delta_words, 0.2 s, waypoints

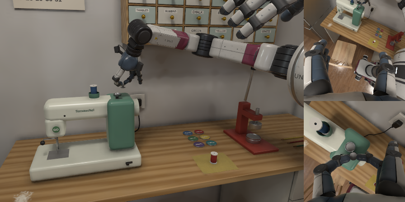R -116 225 951, -31 90 30, 59 -7 80, 13, tips 0 -19 129, 23 87 141, 0 12 131, -23 88 140. L 184 -21 403, -39 68 62, 80 -8 59, 126, tips 0 76 145, 23 -74 147, 0 -74 147, -23 -74 147. Camera 555, 0 30 96, 100 -1 0

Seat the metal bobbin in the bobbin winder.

R left 17 down 16 away 2 tipleft 1 close 13t500506497i500502499m500491495r500501500 L right 0 tipaway 0
